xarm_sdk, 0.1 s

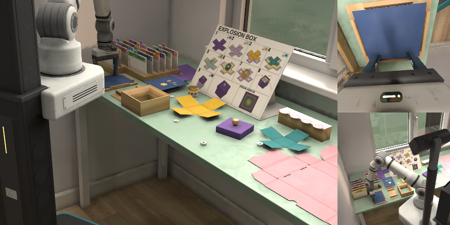R 563 177 -2, -2 0 -100, -90 43 1, 84. Base. Camera -1118 -1030 713, 81 43 -40, 47 -88 3
arm.set_servo_cartesian([563.0, 176.8, -1.9, 179.3, -0.6, -115.3])
arm.set_gripper_position(652)
base.move(0.0, 0.0, 0.0)

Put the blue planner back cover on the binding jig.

arm.set_servo_cartesian([562.3, 177.0, -6.2, 178.7, -0.8, -115.3])
arm.set_gripper_position(768)
base.move(-0.1, 0.0, 0.0)
